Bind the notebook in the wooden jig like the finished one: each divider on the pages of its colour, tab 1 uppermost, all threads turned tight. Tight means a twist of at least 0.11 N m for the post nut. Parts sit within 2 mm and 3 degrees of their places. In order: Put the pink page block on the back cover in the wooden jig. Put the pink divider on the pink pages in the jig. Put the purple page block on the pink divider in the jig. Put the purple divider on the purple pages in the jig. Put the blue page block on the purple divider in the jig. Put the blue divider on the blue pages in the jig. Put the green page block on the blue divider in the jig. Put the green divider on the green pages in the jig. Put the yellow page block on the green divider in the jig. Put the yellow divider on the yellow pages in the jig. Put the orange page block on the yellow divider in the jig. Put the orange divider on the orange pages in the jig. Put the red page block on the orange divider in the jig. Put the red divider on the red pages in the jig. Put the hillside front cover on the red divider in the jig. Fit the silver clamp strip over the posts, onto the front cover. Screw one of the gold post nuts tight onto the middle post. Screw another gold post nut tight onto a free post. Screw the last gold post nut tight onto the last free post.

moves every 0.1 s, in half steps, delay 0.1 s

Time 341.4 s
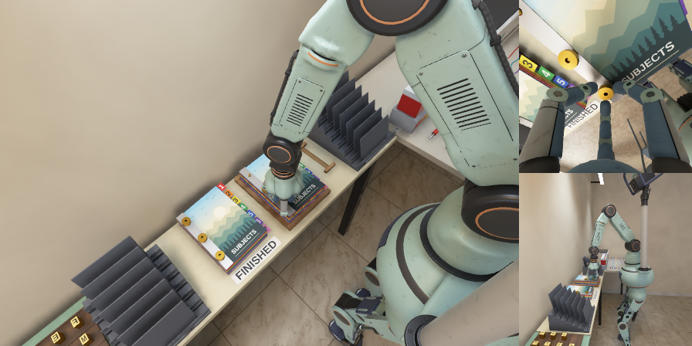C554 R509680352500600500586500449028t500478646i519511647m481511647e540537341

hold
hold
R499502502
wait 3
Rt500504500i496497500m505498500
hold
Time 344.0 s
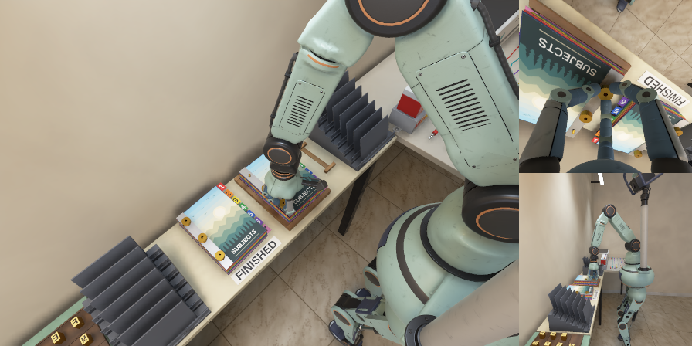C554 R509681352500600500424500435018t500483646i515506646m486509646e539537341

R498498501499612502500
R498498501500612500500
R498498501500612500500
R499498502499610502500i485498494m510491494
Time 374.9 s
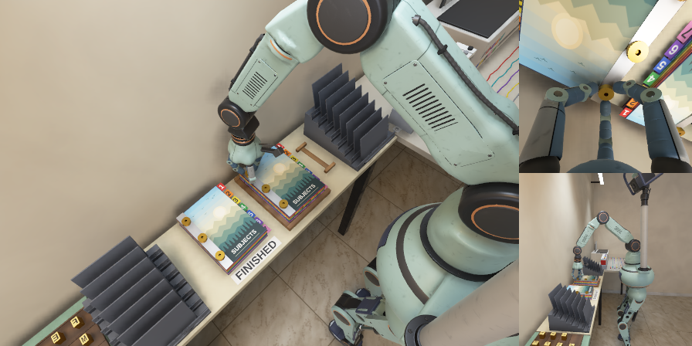C554 R485681378500600500438500421027t500479646i519511646m482510646e532549352

R500500500501388498500t500499500
R500500500501386498500
R500500500500388500500
R500500500500388500500
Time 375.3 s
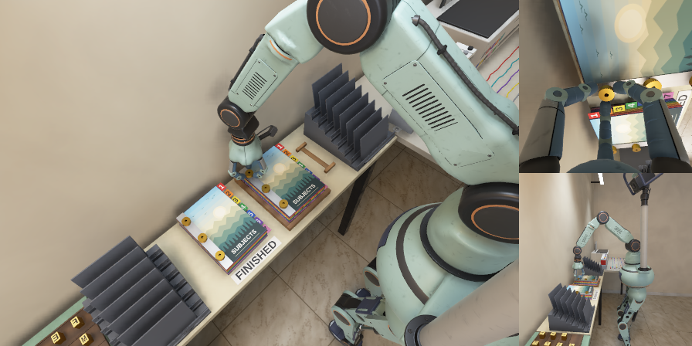C554 R485681378500600500519500402027t500478646i519511646m482510646e532549352

R500500500502396501500
R500500500502434501500
hold
hold
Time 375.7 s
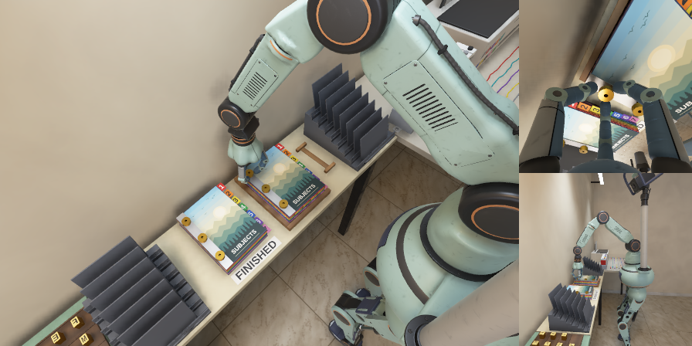C554 R485681378500600500571500429027t500478646i519511646m482510646e532549352

hold
Rt500504500i496498500m503498500
hold
Rt500504500i496498500m504498500
Rt500504500i499500500m499501500
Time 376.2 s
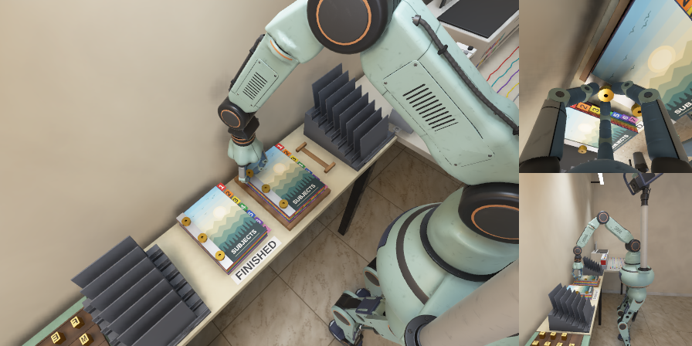C554 R485681378500600500572500430022t500481646i516509647m483510647e532549352

Rt500504501i500501500
Rt500499500i498499499m502499499
R500500500t500502498i493496497m507496497
Rt500506496i488493494m512493495
Rt500509496i487492493m514492494
Rm513493494
R500498500500524500500
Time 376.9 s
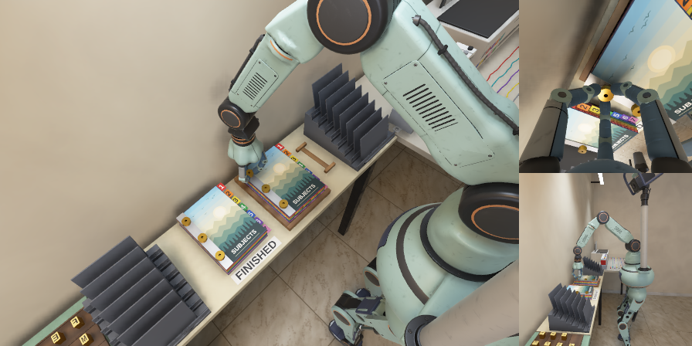C554 R485681378500600500572500430018t500484646i515509646m484509646e532549352

R500498500498570499500t500505498i491495496m509496496
R500500500498602499500i491496496
R499500502500610500500i490496496
R500498500500612500500t500506497i488495494m509494495
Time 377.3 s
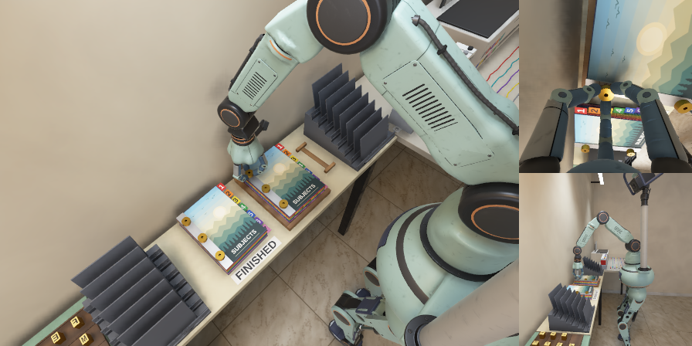C554 R485681378500600500534499406019t500484646i516508647m485509646e532549352

R500498500499614502500t500507496i486495493m510493494
R500500500499614502500m511492494
R500498500500612500500
R498498501500614500500
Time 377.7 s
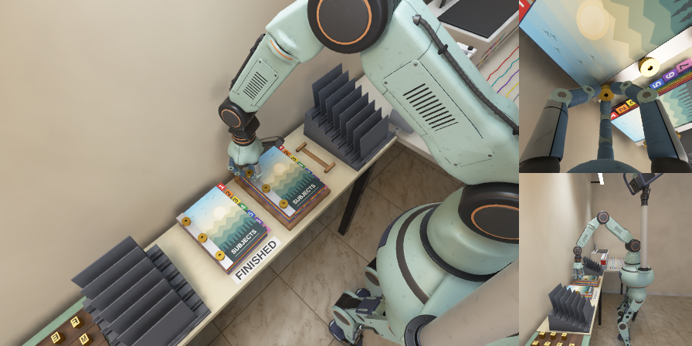C554 R485681378500600500461500408018t500484645i516508646m485509646e532549352

R498498501499614502500t500508497i486495493
R499498502499614502500
R499498502498612499500m509494495
R498498501498614499500
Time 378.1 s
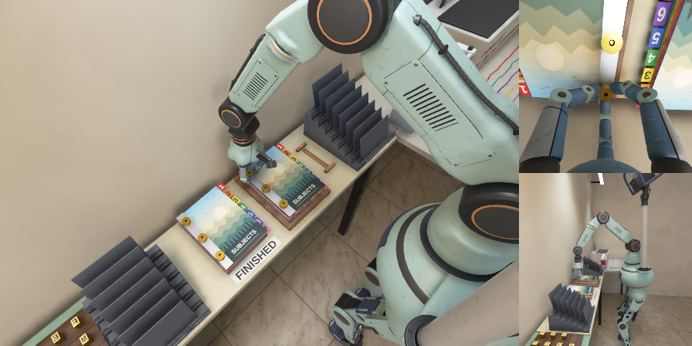C554 R485681378500600500402500478018t500483646i516507646m485508646e532549352

R498498501499614502500
R499498502499614502500
R499498502500614500500
R498498501500614500500
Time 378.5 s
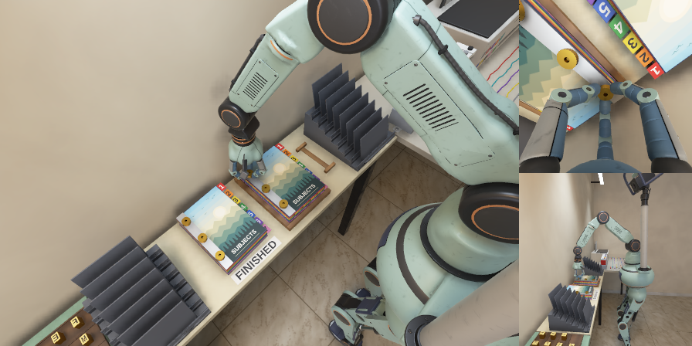C554 R485681377500600500419500559018t500483646i516507646m485508646e532549352

R498498501499614502500
R499498502499612502500
R499498502500614500500
R499498502500588500500
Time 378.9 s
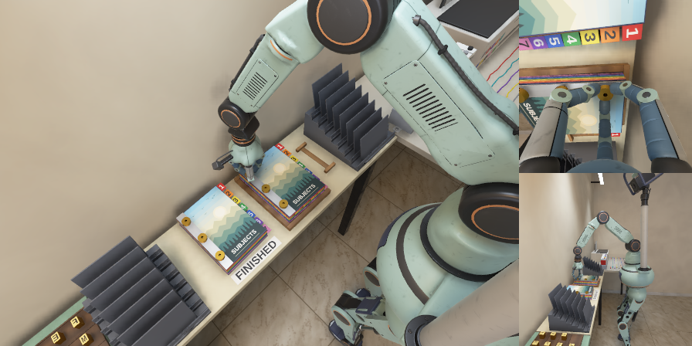C554 R485681377500600500492500600018t500483646i515507646m484507646e532549352

R499498502500544500500
hold
hold
R499498502502452501500t500507497i490497496m509496496
